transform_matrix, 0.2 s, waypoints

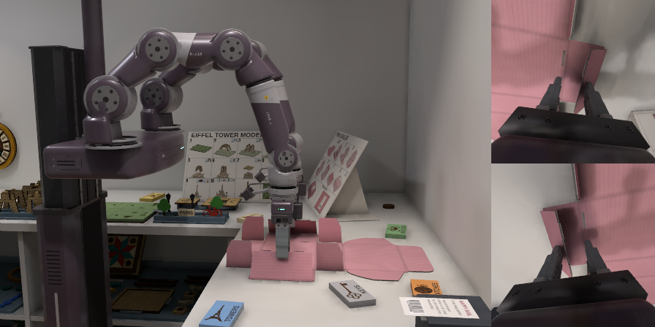R 449 -129 818, -1 -4 -100, -1 100 -4, 44. L 448 147 819, 0 4 -100, 1 100 4, 44. Base. Camera 551 -1348 1208, -15 98 -15, 99 15 -2
right matrix: -1.000 -0.007 -0.007 0.449 -0.007 0.999 -0.041 -0.129 0.007 -0.041 -0.999 0.818; gripper: 0.044
left matrix: -1.000 0.013 -0.001 0.448 0.012 0.999 0.039 0.147 0.002 0.039 -0.999 0.819; gripper: 0.044
base: 0.000 0.000 0.000

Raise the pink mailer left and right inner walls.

right matrix: -1.000 -0.007 -0.009 0.450 -0.008 0.987 0.158 -0.121 0.008 0.158 -0.987 0.811
left matrix: -1.000 0.012 -0.005 0.449 0.013 0.988 -0.152 0.142 0.003 -0.152 -0.988 0.813
